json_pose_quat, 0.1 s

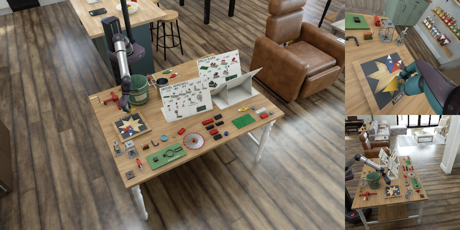R 601 -408 155, 5 17 -98, 27 -95 -15, 6, tips 15 36 125, 24 56 126, 6 56 126, -10 40 64, -21 39 57. Base. Camera 1902 -1094 1556, -52 46 -72, 70 71 -5
{"arm": {"position": [0.601, -0.408, 0.155], "rotation": [0.081, -0.987, -0.136, -0.038], "gripper": 0.006, "thumb": [0.015, 0.036, 0.125], "index": [0.024, 0.056, 0.126], "middle": [0.006, 0.056, 0.126], "ring": [-0.010, 0.040, 0.064], "little": [-0.021, 0.039, 0.057]}, "base": [0.000, 0.000, 0.000]}

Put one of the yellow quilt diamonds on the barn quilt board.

{"arm": {"position": [0.605, -0.462, 0.124], "rotation": [0.073, -0.995, -0.041, -0.046], "gripper": 0.000, "thumb": [0.015, 0.041, 0.124], "index": [0.024, 0.054, 0.125], "middle": [0.006, 0.053, 0.125]}}
